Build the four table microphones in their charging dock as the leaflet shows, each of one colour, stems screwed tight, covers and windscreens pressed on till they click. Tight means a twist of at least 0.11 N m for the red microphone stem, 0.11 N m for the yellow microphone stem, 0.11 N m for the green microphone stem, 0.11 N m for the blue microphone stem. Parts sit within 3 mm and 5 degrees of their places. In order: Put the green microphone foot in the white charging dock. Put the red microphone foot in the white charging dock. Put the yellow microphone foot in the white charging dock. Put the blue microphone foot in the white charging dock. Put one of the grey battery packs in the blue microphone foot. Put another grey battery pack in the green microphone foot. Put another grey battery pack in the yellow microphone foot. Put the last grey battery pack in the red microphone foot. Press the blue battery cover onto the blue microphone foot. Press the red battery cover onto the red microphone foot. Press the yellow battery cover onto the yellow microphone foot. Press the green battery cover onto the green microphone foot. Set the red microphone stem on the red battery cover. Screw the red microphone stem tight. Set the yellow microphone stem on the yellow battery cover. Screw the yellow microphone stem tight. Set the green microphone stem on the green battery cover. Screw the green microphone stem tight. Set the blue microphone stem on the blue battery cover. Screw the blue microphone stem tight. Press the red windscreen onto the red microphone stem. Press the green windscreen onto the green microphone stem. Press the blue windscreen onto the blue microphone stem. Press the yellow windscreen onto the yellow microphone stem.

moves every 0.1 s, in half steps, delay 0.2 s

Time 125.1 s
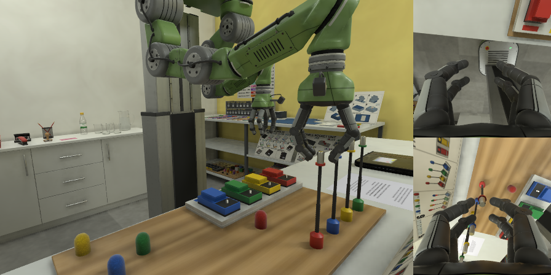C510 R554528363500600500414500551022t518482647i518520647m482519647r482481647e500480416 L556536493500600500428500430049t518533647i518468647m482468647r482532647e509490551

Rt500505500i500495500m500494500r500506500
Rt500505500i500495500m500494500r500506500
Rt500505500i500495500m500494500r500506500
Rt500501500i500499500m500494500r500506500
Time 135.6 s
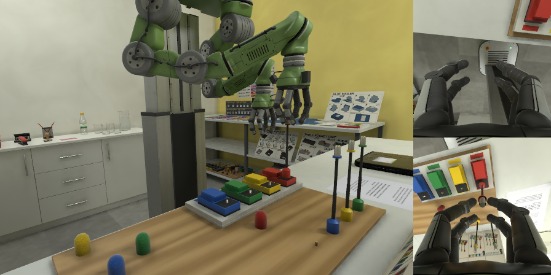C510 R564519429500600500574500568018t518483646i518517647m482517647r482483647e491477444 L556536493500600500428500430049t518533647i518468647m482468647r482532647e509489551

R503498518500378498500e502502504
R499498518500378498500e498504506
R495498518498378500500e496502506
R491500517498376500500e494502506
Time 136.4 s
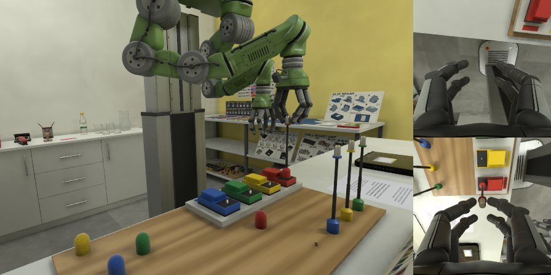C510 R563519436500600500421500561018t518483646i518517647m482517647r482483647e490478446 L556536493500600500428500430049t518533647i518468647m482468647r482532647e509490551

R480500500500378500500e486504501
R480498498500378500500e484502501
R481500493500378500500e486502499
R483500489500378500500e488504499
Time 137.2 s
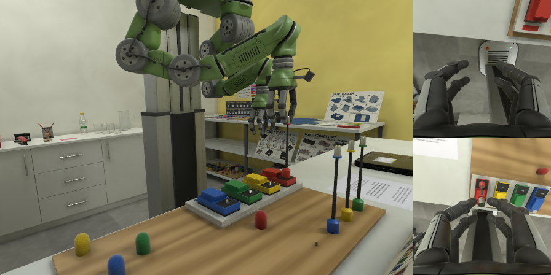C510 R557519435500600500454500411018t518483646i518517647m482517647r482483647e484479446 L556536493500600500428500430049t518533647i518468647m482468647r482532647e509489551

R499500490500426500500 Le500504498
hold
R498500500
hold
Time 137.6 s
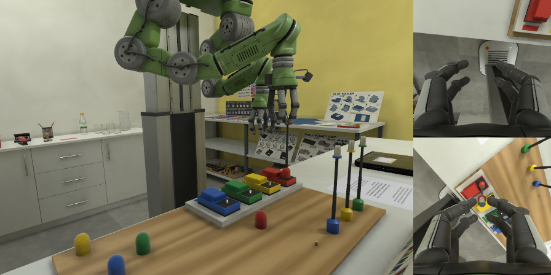C510 R556519432500600500517500402018t518483646i518517647m482517647r482483647e484478446 L556536493500600500428500430049t518533647i518468647m482468647r482532647e509490551

Rt500502500i500497500m500497500r500503500
R500498500t500504500i500495500m500495500r500505500
R500496500t500504500i500495500r500505500
R500496500500502500500t500504500i500494500m500495500r500505500
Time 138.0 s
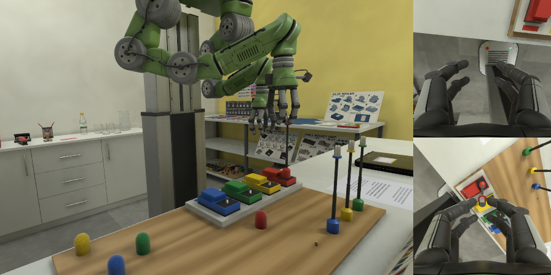C510 R556518432500600500517500401012t518486646i518514647m482514647r482486647e484478446 L556536493500600500428500430049t518533647i518468647m482468647r482532647e509490551

Rt500504500i500499500m500495500r500505500
Rt500502500m500495500r500505500
Rt500499500m500495500r500506500
Rt500501500i500497499m500497500r500503500
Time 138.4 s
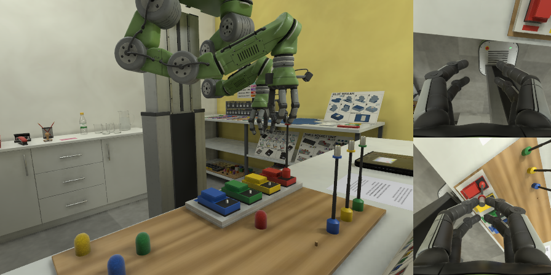C510 R556518432500600500516500401010t518488647i518514648m482508647r482492647e484478445 L556536493500600500428500430049t518533647i518468647m482468647r482532647e509490551

Rt500510496i500485494m500489494r500511494
Rt500518492i500474487m500478487r500522487
Rt500523487i500466480m500471480r500529480
Rt500522488m500472482r500528482
Rt500522488
R498498500500504500500
R498498502500510500500
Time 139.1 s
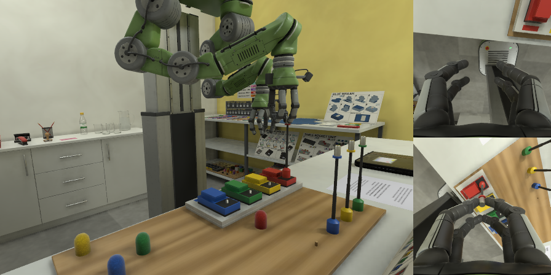C510 R556518432500600500516500401005t518490646i518511647m482505645r482495645e484478445 L556536493500600500428500430049t518533647i518468647m482468647r482532647e509490551

R498498504500524500500
R499498508500544500500
R501498512500576500500
R503498514500602500500
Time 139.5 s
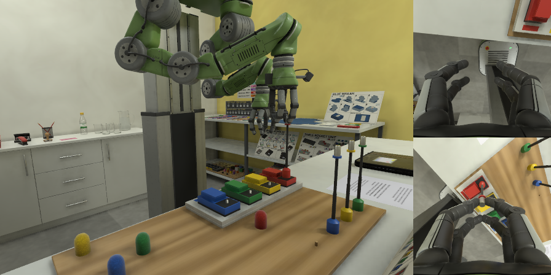C510 R556518433500600500504500400005t518490646i518511647m482505645r482495645e484478446 L556536493500600500428500430049t518533647i518468647m482468647r482532647e509490551

R507498517500616500500
R511498515500620500500e512510503
R513498511500622500500e512500501
R513498509500620500500e512496501
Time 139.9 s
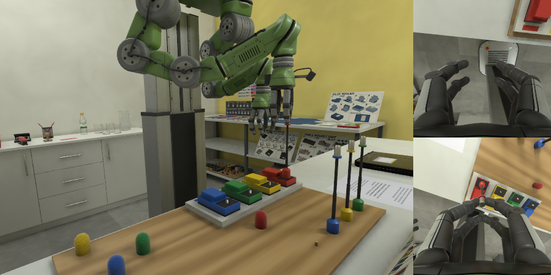C510 R558518436499600500429500430005t518490646i518511647m482505645r482495645e487482446 L556536493500600500428500430049t518533647i518468647m482468647r482532647e509490551

R516498505500620498500e514496501
R518498501500620498500e514494499
R516498497500620500500e516496497
R515498493500620500500e516496497
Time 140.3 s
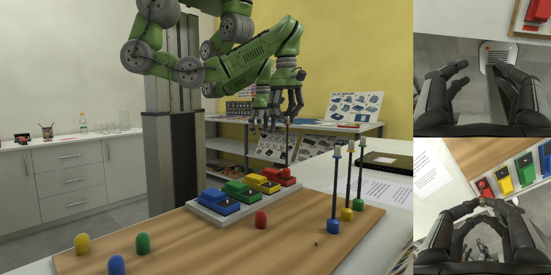C510 R561518437500600500400500497005t518490646i518511647m482505645r482495645e489481446 L556536493500600500428500430049t518533647i518468647m482468647r482532647e509490551

R513498489500620500500e516496497
R511498487500620500500e512494495
R509498485500620500500e510496495
R505498482498620500500e508498495
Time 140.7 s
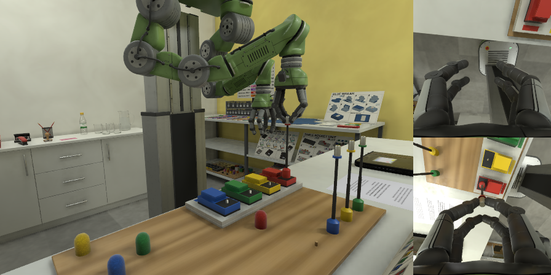C510 R564518435500600501440499580005t518490646i518511647m482505645r482495645e492480445 L556536493500600500428500430049t518533647i518468647m482468647r482532647e509490551

R502498480498620500500e504500494
R495498482500622500500e500500496
R491498481500622500500e496500496
R489498483500620500500e494498498
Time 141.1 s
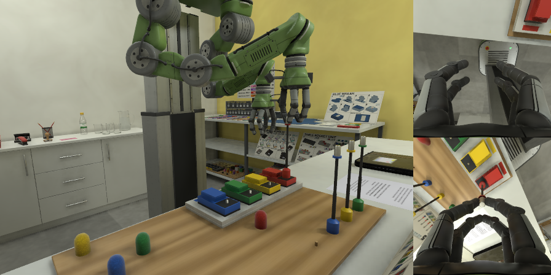C510 R565518431500600500521500598005t518490646i518511647m482505645r482495645e493480444 L556536493500600500428500430049t518533647i518468647m482468647r482532647e509490551

R487498487500620500500e492500497
R483498489500620500500e488502499
R481498493500620500500e486504501
R480498496500620500500e484504501
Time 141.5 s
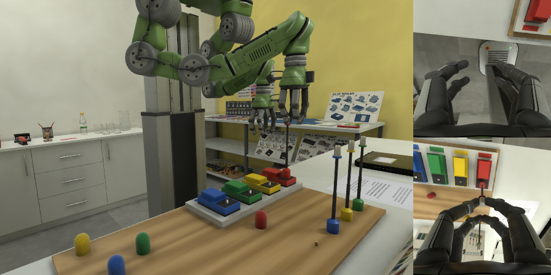C510 R563518429500600500582500557005t518490646i518511647m482505645r482495645e491481443 L556536493500600500428500430049t518533647i518468647m482468647r482532647e509490551

R480498500500620500500e484504503
R482498505500620500500e484502503
R481498509500620500500e484502505
R483498511500620500500
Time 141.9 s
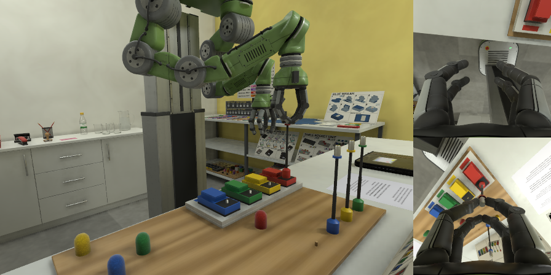C510 R559518428500600500594500465005t518490646i518511647m482505645r482495645e488482444 L556536493500600500428500430049t518533647i518468647m482468647r482532647e509490551

R487498513500620500500
R491500515500612500500
R495500512502572500500
R498498506502530500500
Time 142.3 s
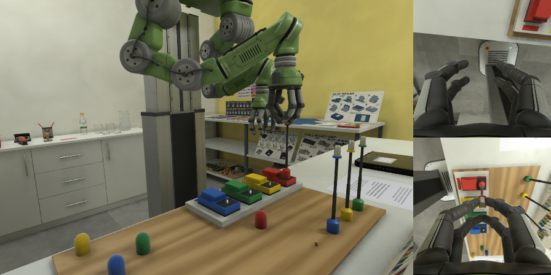C510 R557518431500600499546500411005t518490646i518511647m482505645r482495645e486484445 L556536493500600500428500430049t518533647i518468647m482468647r482532647e509490551

hold
hold
hold
hold
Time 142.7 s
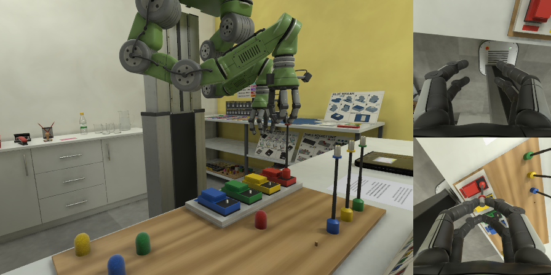C510 R556518432499600500525500403005t518490646i518511647m482505645r482495645e486483445 L556536493500600500428500430049t518533647i518468647m482468647r482532647e509490551

hold
R498496500
hold
Ri499468481
Ri499468481
Ri499468481
Rt500511495i499482492m500485492r500515492
R500498500500498498500t500499500i500499500m500499500r500501500
R500498498500492498500i500501500m500501500r500499500
R498498498500482500500t500499500i500502500m500501500r500499500
R500498494500456500500t500499499i500502499m500501499r500499499
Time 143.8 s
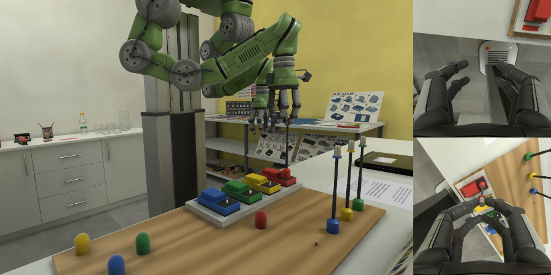C510 R557518431500600500529500404010t518487647i518513647m482507646r482493646e486484445 L556536493500600500428500430049t518533647i518468647m482468647r482532647e509490551

R505498488500418500500t500498499i500502499m500502499r500498499
R509500487498390500500t500495499i500504499m500508500r500492500
R511500487498380500500t500496500i500503500m500508501r500492501
R515500491500378500500r500493501
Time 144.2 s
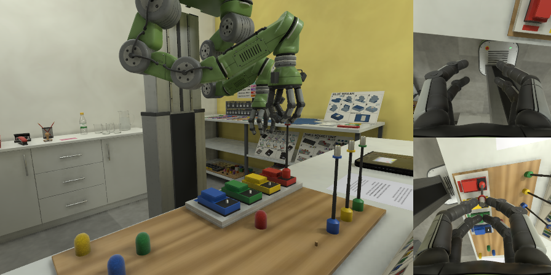C510 R558518429500600500578500438016t518484646i518516646m482511645r482489645e487481444 L556536493500600500428500430049t518533647i518468647m482468647r482532647e509490551

R517498493500378500500t501500501m500504501r500496501e512488497
R516498499500378500500e514496497
R516500503500378500500e514498499
R516500507500378500500e514496499
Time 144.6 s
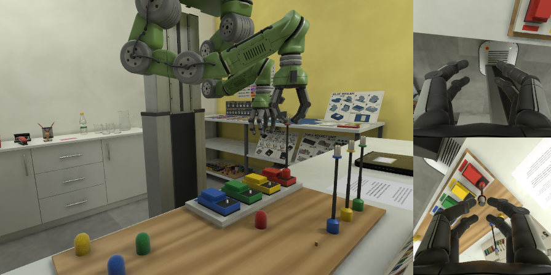C510 R561518428500600500598500520018t519483647i518517646m482516646r482484646e489478444 L556536493500600500428500430049t518533647i518468647m482468647r482532647e509490551

R515498509500378498500e512496501
R513498513500378498500e510498503
R509500517500378500500e508500503
R505500518500378500500e506500504
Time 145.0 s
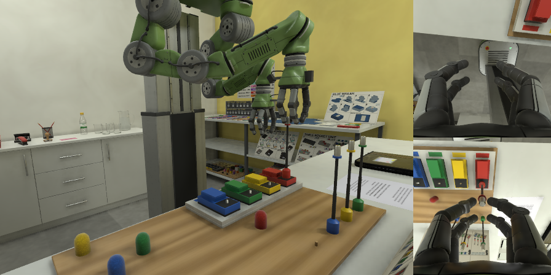C510 R565518430500600500548500588018t519483647i518517646m482516646r482484646e492477444 L556536493500600500428500430049t518533647i518468647m482468647r482532647e509490551

R501498518500378500500e502500504
R497498518500378500500e496500506
R493500517500376500500e494502506
R489500515500378500500e490504505
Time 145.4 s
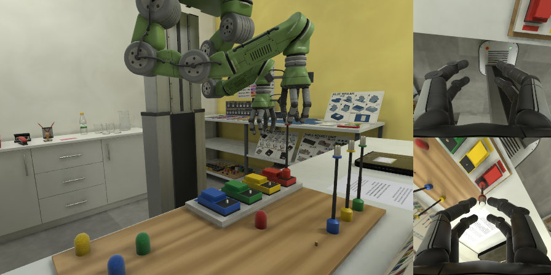C510 R565518434500600500474500597018t519483647i518517646m482516646r482484646e492477445 L556536493500600500428500430049t518533647i518468647m482468647r482532647e509490551

R485500515500378500500e488504505
R483498513500378500500e486504505
R481498509500376500500e484504503
R480500502500378500500e484504503
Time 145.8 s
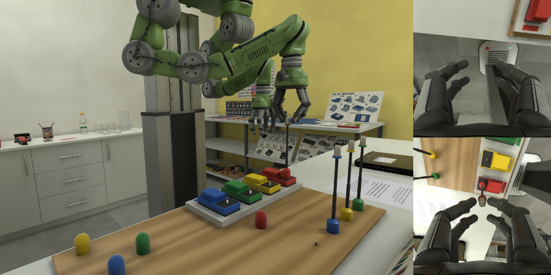C510 R563518437500600500409500542018t519483647i518517646m482516646r482484646e490478446 L556536493500600500428500430049t518533647i518468647m482468647r482532647e509490551

R480500498500378500500e484504501
R480500495500378500500e486504501
R481500491500376500500e486504499
R485498489500376500500e490504499
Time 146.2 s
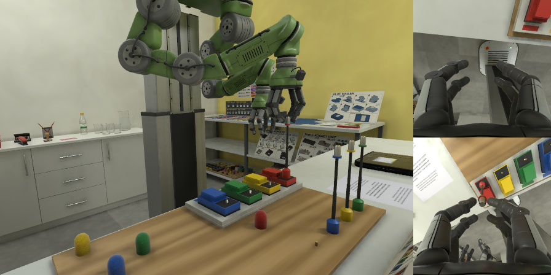C510 R559518437500600500409500458018t519483647i518517646m482516646r482484646e486479446 L556536493500600500428500430049t518533647i518468647m482468647r482532647e509490551

R487498487500378500500e492498497
R491498483500378500500e492494497
R493500481500378500500e494492498
R497502486500404500500
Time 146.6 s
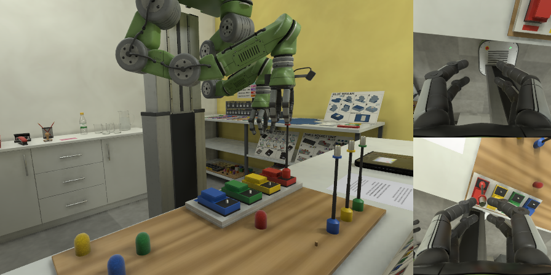C510 R556518433500600500485500401018t519483647i518517646m482516646r482484646e484479446 L556536493500600500428500430049t518533647i518468647m482468647r482532647e509490551

R499500492500450500500
hold
hold
hold
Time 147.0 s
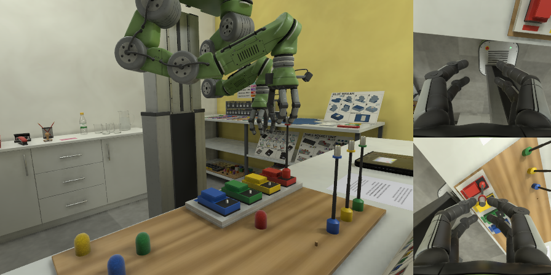C510 R556518432500600500518500402018t519483647i518517646m482516646r482484646e484477445 L556536493500600500428500430049t518533647i518468647m482468647r482532647e509490551

Rt500505500i500495500m500496500r500505500
R500500500500502500500
Rt500505500m500496500r500505500
Rt500505500i500495500m500496500r500505500
Rt499500500i500499500m500496500r500505500
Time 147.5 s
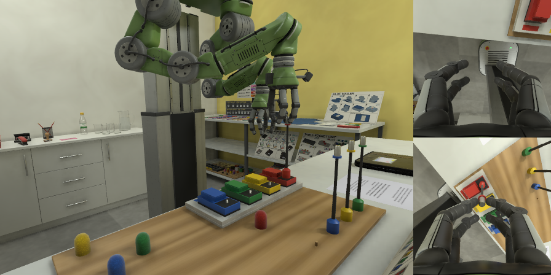C510 R556518432500600500516500401010t519488647i518513647m482513646r482488647e484477445 L556536493500600500428500430049t518533647i518468647m482468647r482532647e509490551

Rm500496501r500505500
Rt500500499i500500499m500496500r500505500
Rm500495500r500504500
Rt500505498i500493497m500494497r500505497
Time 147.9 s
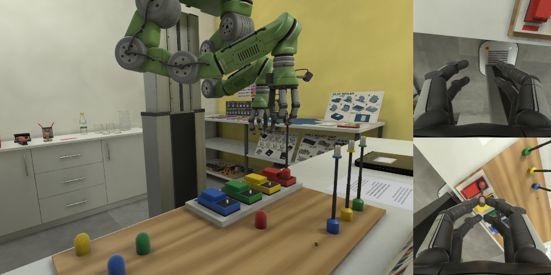C510 R556518432500600500516500401010t518487647i518513647m482509647r482493647e484477445 L556536493500600500428500430049t518533647i518468647m482468647r482532647e509490551

Rt500513494i500481492m500483491r500516491
Rt500521490i500471485m500473483r500527483
Rt500522488i500469482m500471481r500529481
R498498502500504500500m500472482
R498498502500510500500
R498498504500526500500t500521489
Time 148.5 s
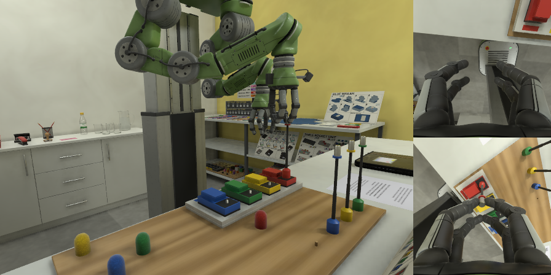C510 R556518432500600500516500401005t518490646i518511646m482506645r482496645e484478445 L556536493500600500428500430049t518533647i518468647m482468647r482532647e509490551

R499498508500544500500
R501498512500574500500t500515493i500477489m500480489r500520489
R503498516500602500500t500509496i500486494m500488494r500512494
R507498517500618500500t500510495i500484493m500486493r500514493
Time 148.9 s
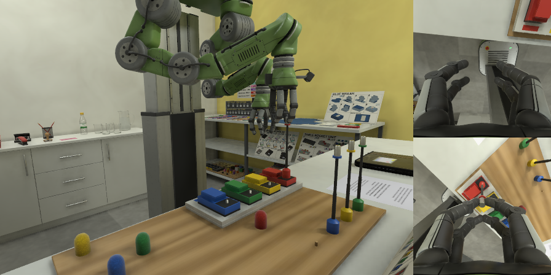C510 R556518433499600500493500400005t518490646i518511646m482506645r482496645e485479446 L556536493500600500428500430049t518533647i518468647m482468647r482532647e509490551

R509498515500620500500t500513494i500481491m500483491r500517491e514514503
R513500513500620500500t500516493i500478489m500480489r500520489e514504503
R515500509500620500500t500518491i500475487m500477487r500523486e514498501
R516498505500620500500t501520490i500472485m500474485r500525484e514496501
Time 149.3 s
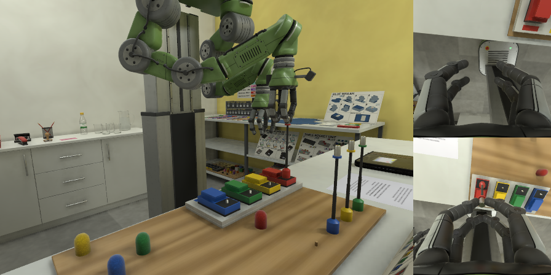C510 R558518436499600500422500437006t518489646i518511646m482506645r482496645e487482446 L556536493500600500428500430049t518533647i518468647m482468647r482532647e509490551

R516500501500620500500t501521488i500469482m500472482r500528482e514496499
R516500497500620500500e514494499
R515500493498620500500e514494497
R515498489500622500500t500521489e512494497
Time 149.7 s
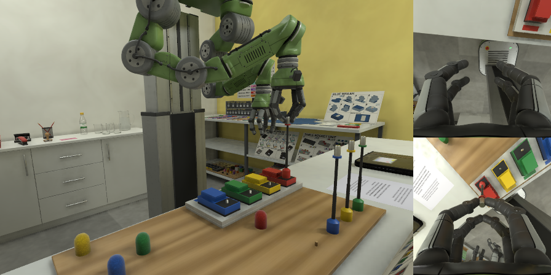C510 R562518437499600501404499528005t518490646i518511646m482506645r482496645e491481446 L556536493500600500428500430049t518533647i518468647m482468647r482532647e509490551

R511498487500620498500e512496497
R509498485500620498500e508496497
R505498482500620500500e506496496
R501498482500620500500e504498494
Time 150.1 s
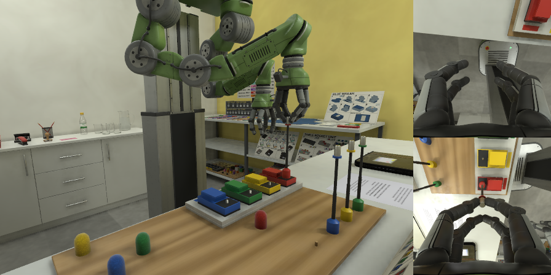C510 R565518434500600500458500591005t518490646i518511646m482506645r482496645e493480445 L556536493500600500428500430049t518533647i518468647m482468647r482532647e509489551

R497500482500620500500e500500496
R493500483500620500500e498502496
R489500483500622500500e494502498
R485500485500620500500e490502497
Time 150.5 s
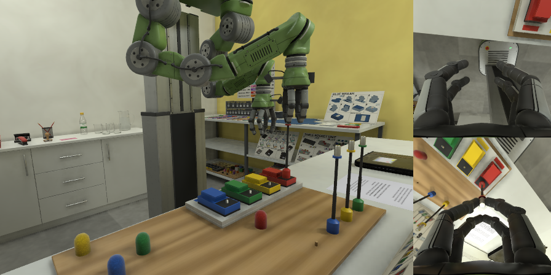C510 R565518431500600500531500595005t518490646i518511646m482506645r482496645e493480444 L556536493500600500428500430049t518533647i518468647m482468647r482532647e509489551

R483498489500620500500e488504499
R483500493500620500500e488506501
R482500497500620500500e488504501
R480498500500620500500e486504503
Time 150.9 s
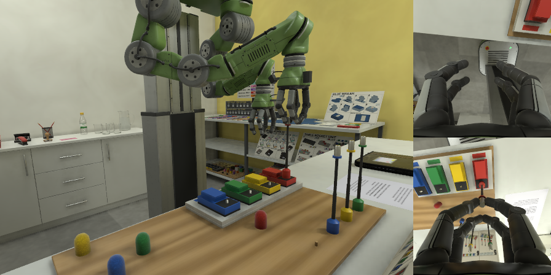C510 R562519428500600500596500528005t518490646i518511646m482506645r482496645e491481444 L556536493500600500428500430049t518533647i518468647m482468647r482532647e509490551

R480498504500622500500e484504503
R481500507500620500500e486504505
R485500511500620500500e488506503
R487500513500620500500e490510503
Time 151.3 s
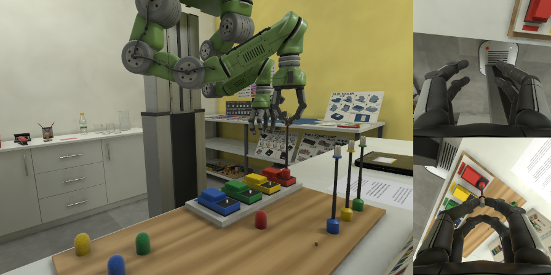C510 R559519429500600500590500455005t518490646i518511646m482506645r482496645e487482444 L556536493500600500428500430049t518533647i518468647m482468647r482532647e509490551

R491498515500612500500e492508503
R493498510500572500500
R498500504500530500500
Rt500518491i501472485m500475486r500524485
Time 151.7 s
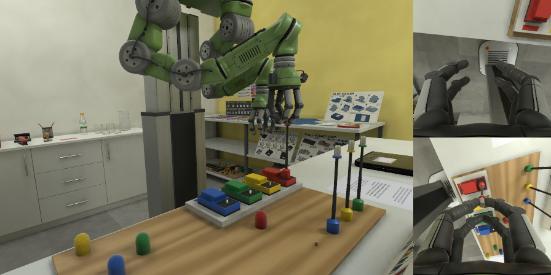C510 R556519431500600499530499405005t518490646i518511646m482506645r482496645e486484445 L556536493500600500428500430049t518533647i518468647m482468647r482532647e509490551

Rt500512495i501481492m500484492r500516492
Rt500507497i501489496m500491496r500509496
R498498500500496500500t500503499i500496499m500497499r500503499
R498500500500494500500t500500499i500500499m500500499r500500499
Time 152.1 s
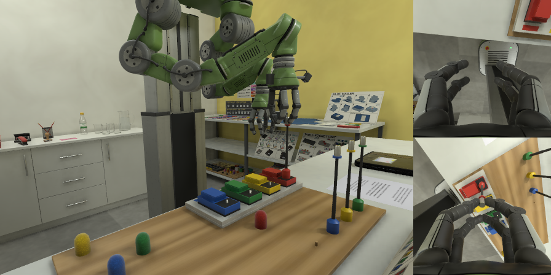C510 R556519432500600499525499403006t518489646i518512646m482506645r482495645e486484445 L556536493500600500428500430049t518533647i518468647m482468647r482532647e509490551

R498500498500488500500t500499500i500501500m500500499r500499500
R500500496500474500500t500499499i500501499m500501499r500499499
R503500490500438500500t500498500i500502500m500502500r500498500
R507500486500402500500t500496500i500504500m500506500r500494500
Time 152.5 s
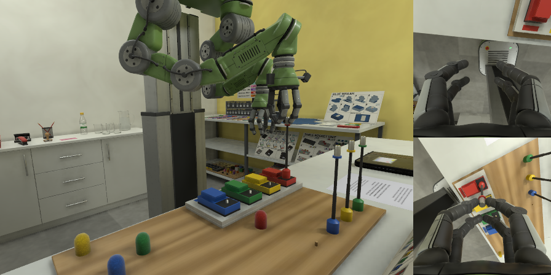C510 R557518431500600499534499406010t518487646i518514646m482508645r482493646e486483445 L556536493500600500428500430049t518533647i518468647m482468647r482532647e509490551

R509500487500382500500t500494500i500504500m500507501r500491501
R513498489500378500500t500497500i500502500m500507501r500492501
R517498491500376500500e512484497
R518498495500378500500r500497500e516490497
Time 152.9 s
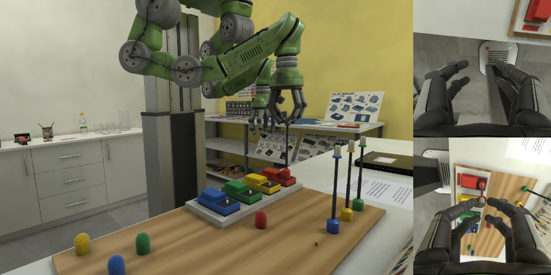C510 R559519429500600500590500456019t518482646i518517646m482514646r482486646e487480444 L556536493500600500428500430049t518533647i518468647m482468647r482532647e509490551

R518500499500378500500e516494497
R516500505500378500500r500499500e514496499
R515498509500378498500e512496501
R513498513500378500500e510496503
